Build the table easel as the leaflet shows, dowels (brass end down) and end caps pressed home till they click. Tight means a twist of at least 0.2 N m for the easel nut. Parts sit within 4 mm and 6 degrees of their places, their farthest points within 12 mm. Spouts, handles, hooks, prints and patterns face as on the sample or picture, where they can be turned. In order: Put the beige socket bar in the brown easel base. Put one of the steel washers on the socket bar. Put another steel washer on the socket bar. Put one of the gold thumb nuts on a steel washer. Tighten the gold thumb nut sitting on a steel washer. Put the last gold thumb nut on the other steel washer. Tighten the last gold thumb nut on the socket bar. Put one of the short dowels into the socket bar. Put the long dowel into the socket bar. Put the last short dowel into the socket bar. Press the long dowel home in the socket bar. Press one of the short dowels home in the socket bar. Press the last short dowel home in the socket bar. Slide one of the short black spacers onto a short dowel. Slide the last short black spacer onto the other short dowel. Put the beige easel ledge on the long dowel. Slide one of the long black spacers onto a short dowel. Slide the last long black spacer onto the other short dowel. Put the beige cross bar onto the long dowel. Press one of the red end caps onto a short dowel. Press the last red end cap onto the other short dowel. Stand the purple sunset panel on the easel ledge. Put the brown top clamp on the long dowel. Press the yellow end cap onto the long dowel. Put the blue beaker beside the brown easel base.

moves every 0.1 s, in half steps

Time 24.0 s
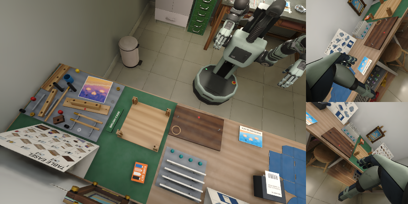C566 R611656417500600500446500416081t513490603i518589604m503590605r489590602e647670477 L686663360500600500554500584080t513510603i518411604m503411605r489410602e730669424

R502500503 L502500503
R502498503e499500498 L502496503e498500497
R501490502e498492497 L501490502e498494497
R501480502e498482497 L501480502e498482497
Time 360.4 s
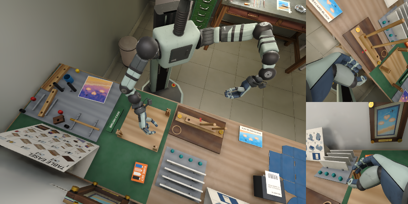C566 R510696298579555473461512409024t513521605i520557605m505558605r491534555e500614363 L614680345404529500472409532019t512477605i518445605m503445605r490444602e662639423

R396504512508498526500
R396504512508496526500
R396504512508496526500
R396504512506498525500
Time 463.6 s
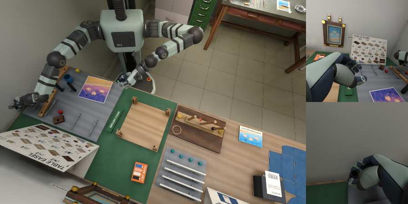C566 R296723338445571456436499577016t513523604i520551605m505552605r492536547e375665388 L463674362414549510512502599019t512477605i518445605m503445605r490444602e569645419

R538478506 L501464503
R553472507 L503456504
R568464508 L503460504
R574462509 L504472502
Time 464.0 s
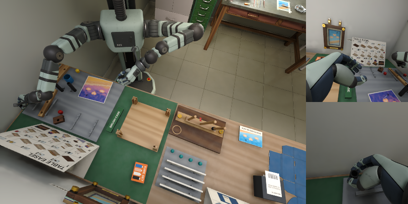C566 R307717339445571455436500577016t513523604i520551605m505552605r492536547e378654389 L463666362414549510512502599019t512477605i518445605m503445605r490444602e568641420

R562468507 L502484501
R542478506
R521488504
Rt499507499i500498500
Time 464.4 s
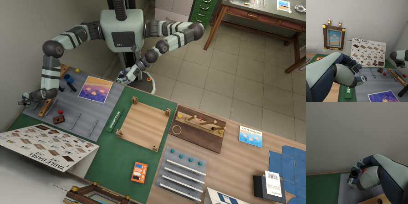C566 R315713340445571455436499577016t513523604i520551605m505552605r492536547e381647390 L463665362414549510512502599019t512477605i518445605m503445605r490444602e568640421

hold
hold
hold
hold
R501500503 L503500504
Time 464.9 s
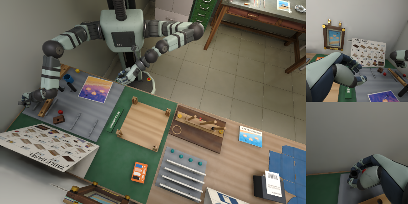C566 R315713340445571455436499577016t512523604i520551605m505553605r492536547e381647390 L463665362414549510512502599019t512477605i518445605m503445605r490444602e568640421

hold
hold
hold
B501502500
B504508500
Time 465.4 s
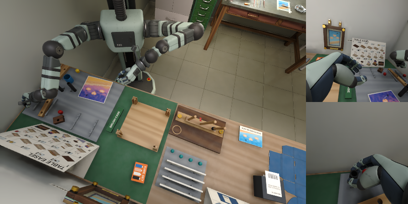C566 R315713340445571456436499577016t512523604i520551605m505553605r492536547e381647390 L463665362414549510512502599019t512477605i518445605m503445605r490444602e568640421

L504498502 B507516500
B511526500
B516534500
B519541500
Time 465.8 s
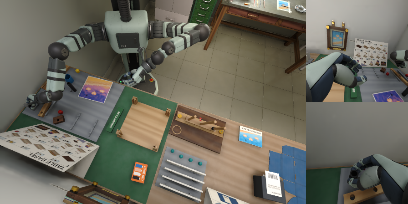C566 R325713336445571455436500577016t512523604i520551605m505553605r492536547e391647386 L473665358414550510512502599019t512477605i518445605m503445605r490444602e579641417

B522548501
B524554501
B527558500
R504496502 B528560500
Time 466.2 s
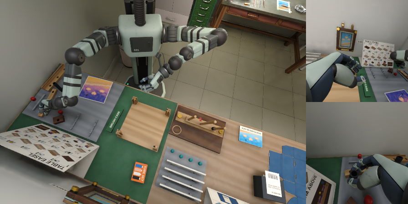C566 R348713327445571455436499577016t512523604i520551605m505553605r492536547e414647377 L497665350414549510512502599019t512477605i518445605m503445605r490444602e601641409

B529564501
Rt501508498 B529564501
B529564500
B528563500
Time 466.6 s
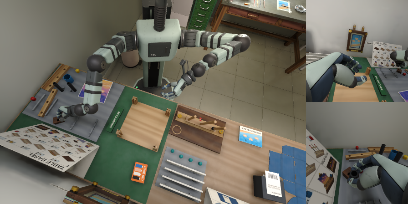C566 R373713318445571455436499577016t512523604i520551605m505553605r492536547e442647367 L522665341413549510512502599019t512477605i518445605m503445605r490444602e629640399

B527559500
B525555501
B523550500
B520544500
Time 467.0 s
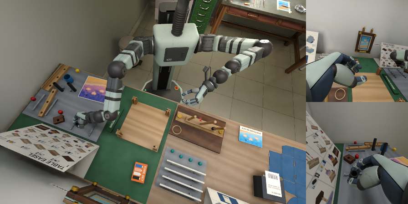C566 R399713309445571455436499577016t513523604i520551605m505553605r492536547e467647358 L548665332413549509512502599019t512477605i518445605m503445605r490444602e654640390

B517537500
B513529501
B509521500
B505512500
